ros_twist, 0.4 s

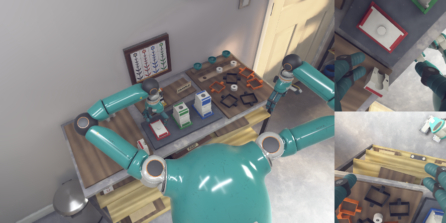R 342 -407 182, 1 0 -100, -53 85 -1, 99, tips 0 -59 145, 12 57 147, -12 57 147. L 389 176 156, 0 0 -100, -60 -80 0, 72, tips 0 45 145, 12 -44 147, -12 -44 147. Base. Camera -364 192 1117, 64 -6 -77, -19 -98 -8

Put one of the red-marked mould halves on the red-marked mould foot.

right_twist: {linear: {x: 0.000, y: 0.000, z: 0.000}, angular: {x: 0.00, y: 0.00, z: 0.00}}
right_gripper: {position: 0.099}
right_thumb: {thumb_x: 0.000, thumb_y: 0.000, thumb_z: 0.000}
right_index: {index_x: 0.000, index_y: 0.000, index_z: 0.000}
right_middle: {middle_x: 0.000, middle_y: 0.000, middle_z: 0.000}
left_twist: {linear: {x: -0.073, y: 0.099, z: -0.023}, angular: {x: 0.00, y: 0.00, z: -0.72}}
left_gripper: {position: 0.072}
left_thumb: {thumb_x: 0.000, thumb_y: 0.000, thumb_z: 0.000}
left_index: {index_x: 0.000, index_y: 0.000, index_z: 0.000}
left_middle: {middle_x: 0.000, middle_y: 0.000, middle_z: 0.000}
cmd_vel: {linear: {x: 0.000, y: 0.000}, angular: {z: 0.000}}
